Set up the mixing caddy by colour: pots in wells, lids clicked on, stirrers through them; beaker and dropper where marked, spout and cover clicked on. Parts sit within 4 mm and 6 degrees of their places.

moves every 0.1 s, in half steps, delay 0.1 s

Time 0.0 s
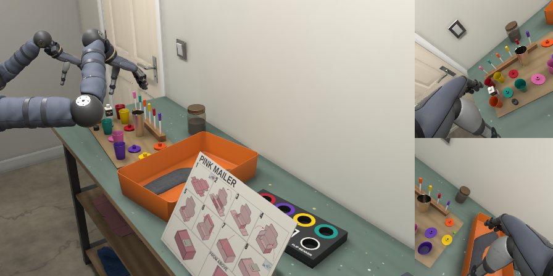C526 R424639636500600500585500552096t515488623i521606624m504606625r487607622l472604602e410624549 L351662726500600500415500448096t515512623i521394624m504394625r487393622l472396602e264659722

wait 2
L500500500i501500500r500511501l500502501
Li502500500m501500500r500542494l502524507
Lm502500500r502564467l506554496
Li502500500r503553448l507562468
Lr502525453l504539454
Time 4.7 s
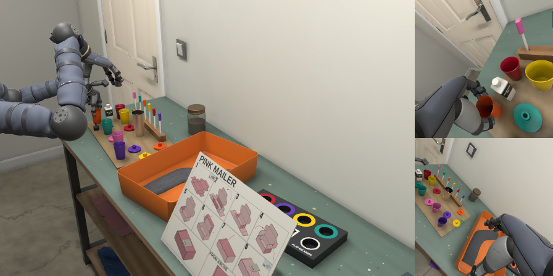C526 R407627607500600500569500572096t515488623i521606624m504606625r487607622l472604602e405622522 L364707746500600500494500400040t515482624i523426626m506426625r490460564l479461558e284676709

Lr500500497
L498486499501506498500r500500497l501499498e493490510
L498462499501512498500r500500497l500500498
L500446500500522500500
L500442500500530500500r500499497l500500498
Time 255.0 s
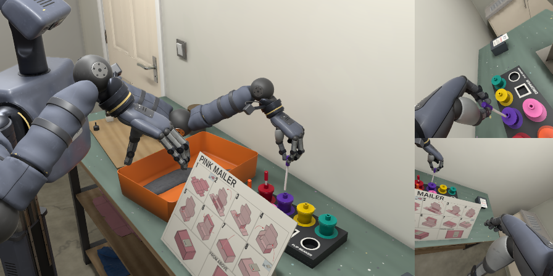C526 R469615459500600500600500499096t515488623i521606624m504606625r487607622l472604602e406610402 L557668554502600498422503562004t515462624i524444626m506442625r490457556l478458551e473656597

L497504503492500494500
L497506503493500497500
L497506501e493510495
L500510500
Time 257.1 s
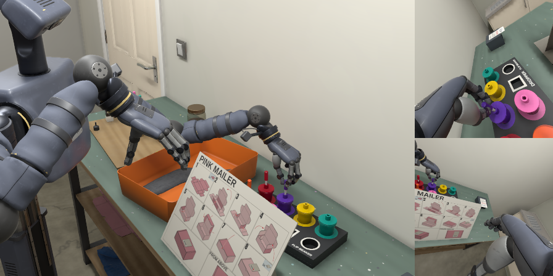C526 R469615458500600500600500499096t515488623i521606624m504606625r487607622l472604602e406610402 L557690554505600494422508562004t515462624i524444626m506442625r490457556l478458551e465667597

Lt500502500i500497500m500497500
Lt500503500i500496500m500495500
Lt500508500i500491500m500491500r500501502l500501501
Li500492499r500500504l501502504
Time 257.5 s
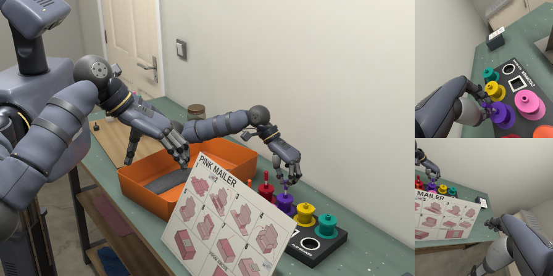C526 R469615458500600500600500499096t515488623i521606624m504606625r487607622l472604602e406610402 L557689554505600494422508562010t515465625i524441626m506439625r490457556l478458551e465667597

L500496500m500497500r500501504l500501503
L500476500i500498499r500502506l501502505
L498452504r500502505l500500503
L490448535500492500500r499500503l500500503
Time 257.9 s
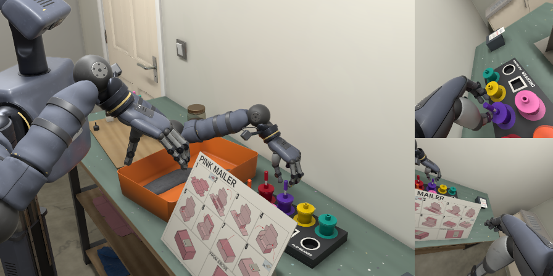C526 R469615458500600500600500499096t515488623i521606624m504606625r487607622l472604602e406610402 L557687554505600494422508562023t515472625i524433625m506433625r490458561l478459555e466666597

L477456569502484501500r500500502l500500502
L469474593502480501500t500501500r500500502
L467486603500478500500
L465496607499476502500l500500501
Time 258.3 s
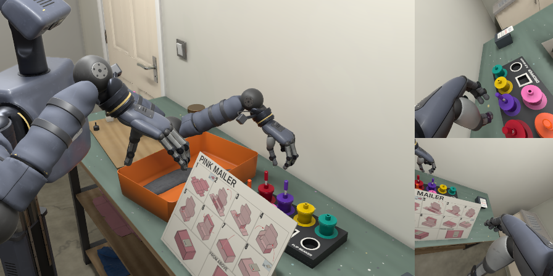C526 R469615458500600500600500499096t515488623i521606624m504606625r487607622l472604602e406610402 L553678567506600495416507554023t515472625i524433625m506434625r490459565l478460558e463667605

L464498604501476503500
L461500601502476501500
L460500603502476501500l501501501e452516547
L458500604501474503500
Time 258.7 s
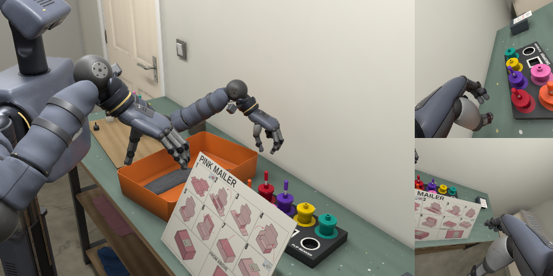C526 R469615458500600500600500499096t515488623i521606624m504606625r487607622l472604602e406610402 L545677590506600496408507538024t515473625i524433625m506434625r490459566l478460559e453670619

L457500601501474503500
L457500601502472501500
L455500600501472503500
L451500599499472502500
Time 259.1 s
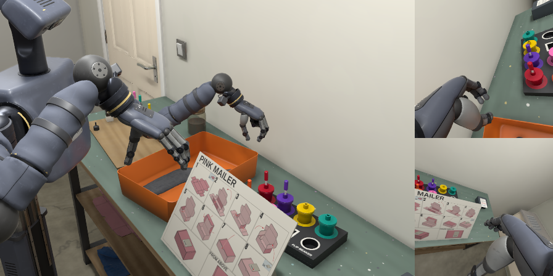C526 R469615459500600500600500499096t515488623i521606624m504606625r487607622l472604602e406610402 L535677613506600498402506518024t515473625i524433625m506434625r490459566l479461560e442673628

L452500597502472501500
L450502596501472503500
L448500597501470503500
L446500596501470503500
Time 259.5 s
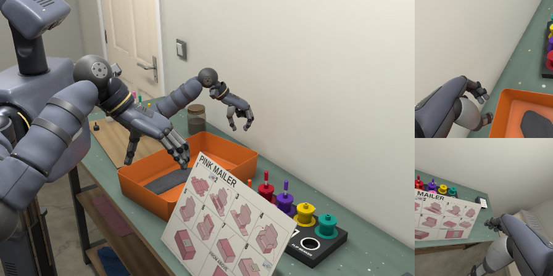C526 R469615458500600500600500499096t515488623i521606624m504606625r487607622l472604602e406610402 L524678634505600499400505497024t515473625i524433625m506434625r490459566l479461560e431674635

L446500596501470503500
L445500594502470501500
L441500592502470501500
L439500591501470503500
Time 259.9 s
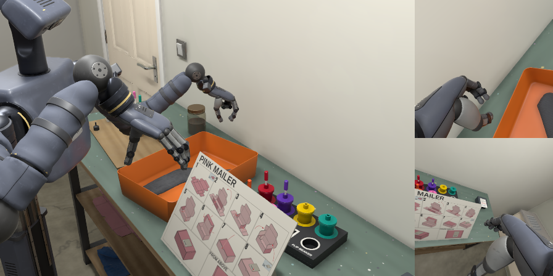C526 R469615459500600500600500499096t515488623i521606624m504606625r487607622l472604602e406610402 L512677655505600500403505474024t515473625i524433625m506434625r490459566l479461560e421675638

L439500591499470502500
L437502591499470502500
L435502590501468503500
L434500587501468503500
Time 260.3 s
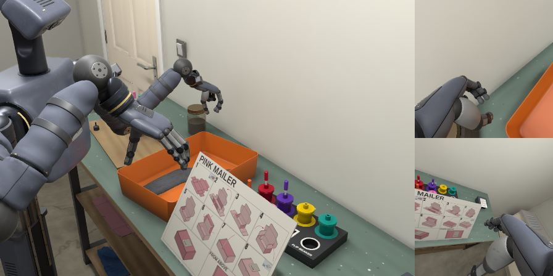C526 R469615459500600500600500499096t515488623i521606624m504606625r487607622l472604602e406610402 L498678675504600501412504453024t515473625i524433625m506434625r490459566l479461560e414675640

L434500587501470503500
L433500586499470502500
L431498586500470500500
L430500583502470501500
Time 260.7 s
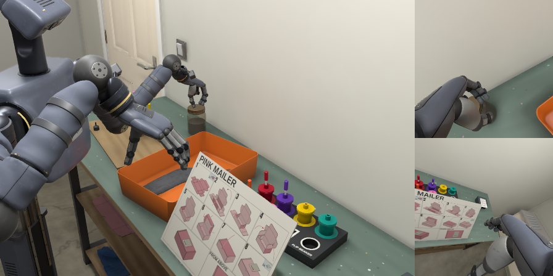C526 R469615458500600500600500499096t515488623i521606624m504606625r487607622l472604602e406610402 L484678695502600501425502434024t515473625i524433625m506434625r490459566l479461560e410674641

L428500582501470503500
L426500581499472502500
L424500581499472502500
L422498580501472503500
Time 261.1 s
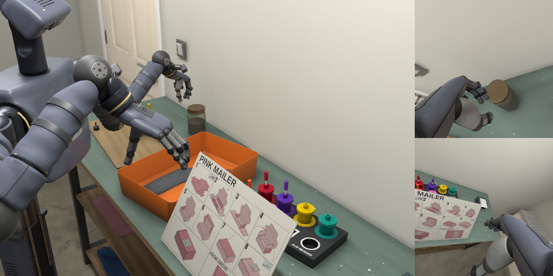C526 R469615458500600500600500499096t515488623i521606624m504606625r487607622l472604602e406610402 L468678713502600501442502419024t515473625i524433625m506434625r490459566l479461560e406672644

L423498578502472501500
L422500575502472501500
L420500575501472503500
L418500574499472502500
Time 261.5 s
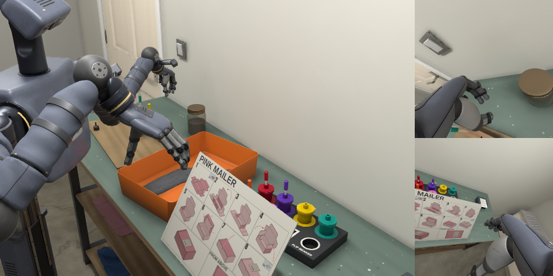C526 R469615459500600500600500499096t515488623i521606624m504606625r487607622l472604602e406610402 L451678730501600501460501408024t515473625i524433625m506434625r490459566l479461560e404668648

L418500574500474500500
L417500573502474501500
L415500572501476503500
L416502569499476502500
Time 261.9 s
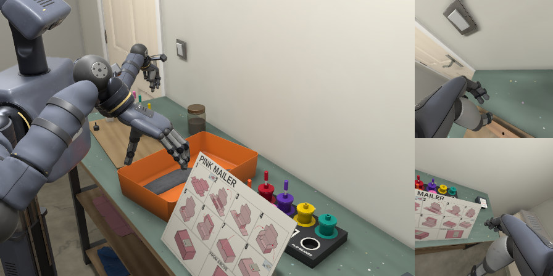C526 R469615459500600500600500499096t515488623i521606624m504606625r487607622l472604602e406610402 L432678746501600500479500402024t515473625i524433625m506434625r490459566l479461560e402661653

L417504567502476501500
L425508559502480501500
L436512549501484503500
L455516533501488503500
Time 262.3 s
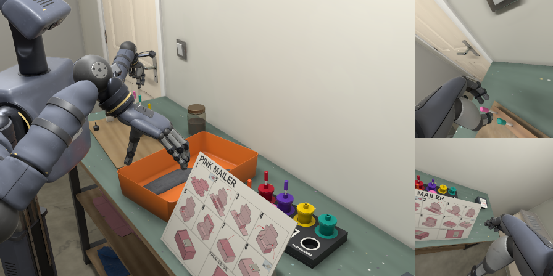C526 R469615459500600500600500499096t515488623i521606624m504606625r487607622l472604602e406610402 L414679760501600499496499400024t515473625i524433625m506434625r490459566l479461560e400651660

L473520521502492501500
L487514510
hold
hold
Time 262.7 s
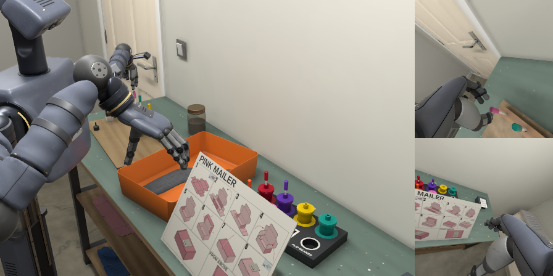C526 R469615459500600500600500499096t515488623i521606624m504606625r487607622l472604602e406610402 L408683765500600499502499400024t515473625i524433625m506434625r490459566l479461560e400645663

hold
hold
L498500499
hold
hold
